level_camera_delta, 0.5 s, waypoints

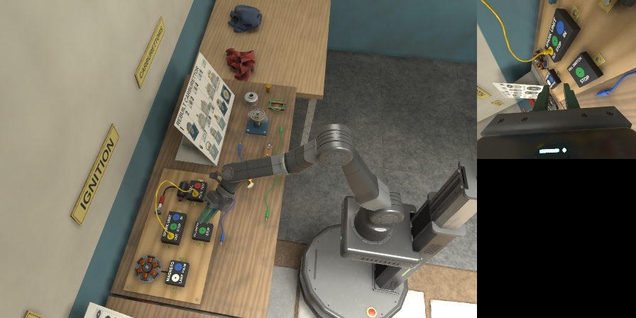R -161 1293 569, -59 60 -54, 51 80 32, 28. Base. Camera 1420, -2 84 54, 100 3 0

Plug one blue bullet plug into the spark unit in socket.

R546524510454513448500 B500500500
